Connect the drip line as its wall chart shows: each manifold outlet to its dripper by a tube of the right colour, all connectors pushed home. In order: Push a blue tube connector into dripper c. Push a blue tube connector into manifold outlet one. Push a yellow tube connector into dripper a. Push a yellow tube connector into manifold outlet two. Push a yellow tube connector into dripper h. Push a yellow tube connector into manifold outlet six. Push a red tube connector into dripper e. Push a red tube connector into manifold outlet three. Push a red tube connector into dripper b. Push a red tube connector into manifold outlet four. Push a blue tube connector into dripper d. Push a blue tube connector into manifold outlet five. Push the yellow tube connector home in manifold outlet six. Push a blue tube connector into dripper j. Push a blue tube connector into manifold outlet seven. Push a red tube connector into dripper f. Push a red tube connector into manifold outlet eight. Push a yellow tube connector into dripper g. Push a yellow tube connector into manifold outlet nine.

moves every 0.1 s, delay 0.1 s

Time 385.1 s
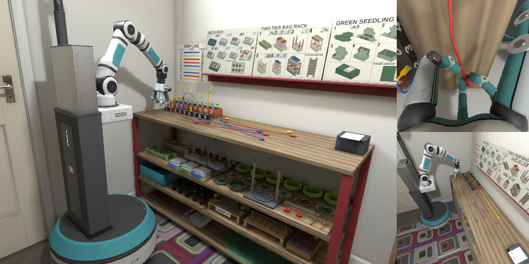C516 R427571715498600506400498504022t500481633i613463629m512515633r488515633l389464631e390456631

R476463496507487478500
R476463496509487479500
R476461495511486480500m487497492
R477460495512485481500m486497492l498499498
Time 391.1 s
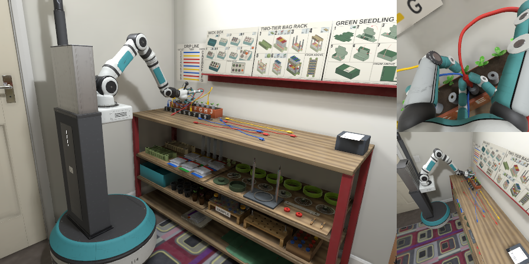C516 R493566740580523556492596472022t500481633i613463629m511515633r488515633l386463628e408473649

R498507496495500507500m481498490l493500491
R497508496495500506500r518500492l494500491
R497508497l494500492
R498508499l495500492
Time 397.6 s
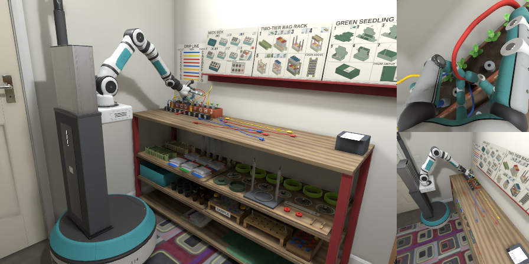C516 R493568739569554548456584469003t500492627i605466636m510504627r491504627l396466637e406468643

R500512498t500497504l504501503
R500512498i498501501m497506504r502507504l500501500
R500512498i502499498m497507505r502507505l498500498
Rt500499501i504499496l496499497
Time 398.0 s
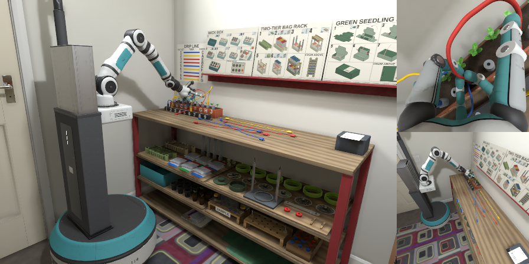C516 R493569739569554548456584469005t500489631i601467639m510503627r491502627l400467640e406469644

R500509497i502499498r502507505l494498495
Ri502499498l492498494
Ri503499498l493499495
R500508498t500499501i504499498m499507505r501507505l496499497
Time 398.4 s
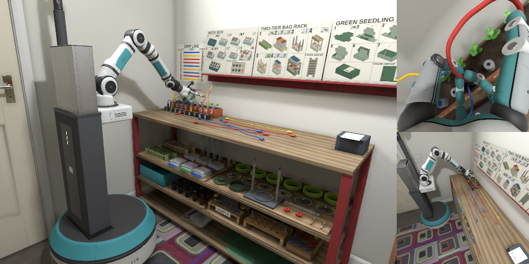C516 R493569739569554548456584469005t500488632i604466636m510502628r490502627l395465636e406469644

R500507498t500495501i504499497m501510505r499510505l496499497
R500504498t500488501i505499496m505515505r495515505l496500497
R500502498t500485501i506498495m505516504r495516504l496500497
R500500497t500489500m504516503r496517503l496499496
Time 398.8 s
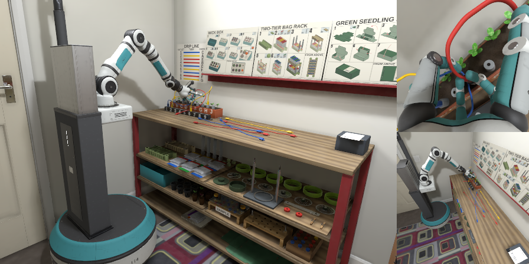C516 R493570739569555548455584468024t500477633i611464631m514512631r486512631l391464633e406469644

R500495498m506514502r494514502l495499495
R500495498m503508501r497508501l495499495
R500496498t500499500m501503501r498503501l496499496
R499497497r500499500l496499496
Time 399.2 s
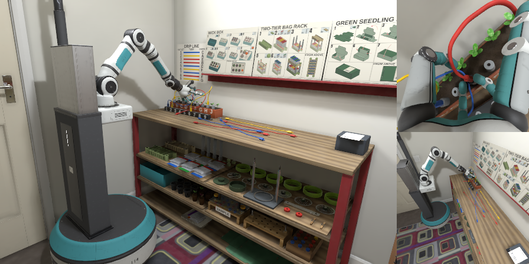C516 R493568739569554548456584468043t500471633i612464630m517524633r482525632l390464632e406468643

R497497496
R495497494r501499500
R491496490
R487494486
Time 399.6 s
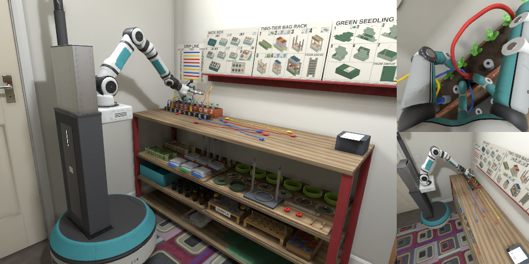C516 R491566737569554548456584468042t500471633i612464630m517524633r483523632l390464632e405466642

R482491481
R478489475
R474487469
R472486466
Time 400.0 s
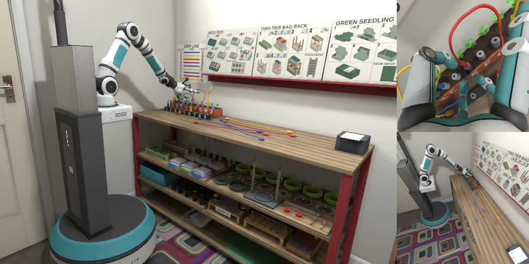C516 R480561727569554548456584469042t500471633i612464630m517524633r483523632l390464632e396458632

R472487466
R474488468499501501500
R477492474496504503500
R479497481493506504500
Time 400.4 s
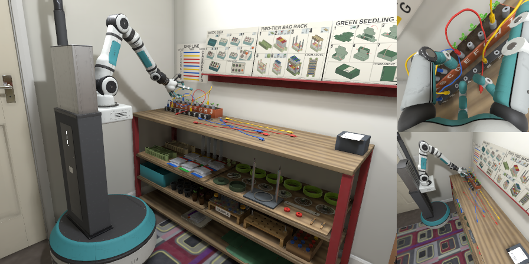C516 R468555715569556545454583468042t500471633i612464630m517524633r483523632l390464632e387451620

R482503488491506506500
R484508492490506507500
R485511495490506509500t500501500m499499500r500499500l498499498
R485512496489506511500
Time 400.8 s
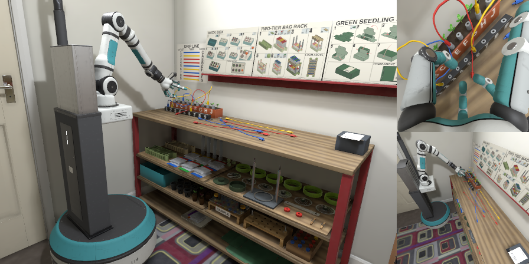C516 R460558711566568531443573462042t500471633i612464630m517524633r483523632l390464632e384450619

R485513496489505512500
R485514497489505514500l497499497
R487514497488506517500
R488514497489505520500l497499497
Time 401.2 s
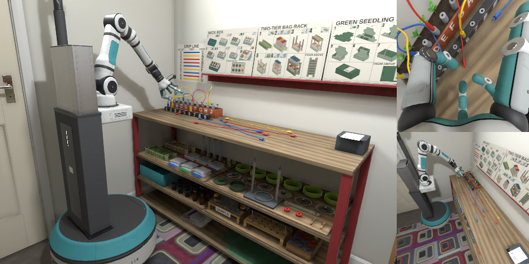C516 R453564710552585513426552457040t500472633i612464630m516523633r483522632l389464631e386452624

R489514497490504523500
R492512498492504525500
R494511498495503526500
R497509498498502522500
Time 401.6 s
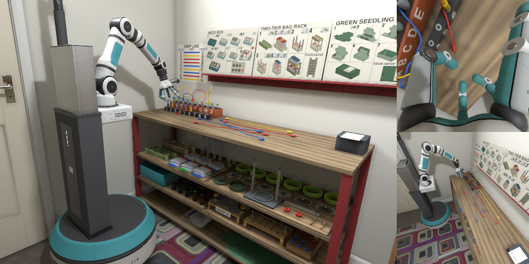C516 R448569709519598501411517457040t500472633i612464630m516523633r483522632l389464631e393456631

R499505498500502515500
R500502499500501509500
hold
R500501498
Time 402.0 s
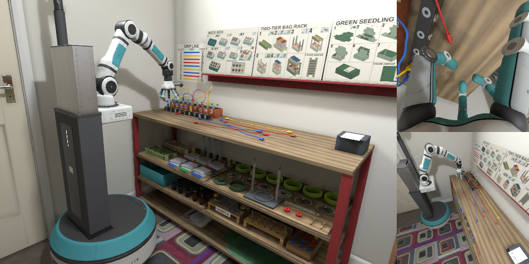C516 R448571709504600500409504459040t500472633i612464630m516523633r483522632l389464631e397458633

hold
hold
hold
R505504502501501497500
R511509505501502493500
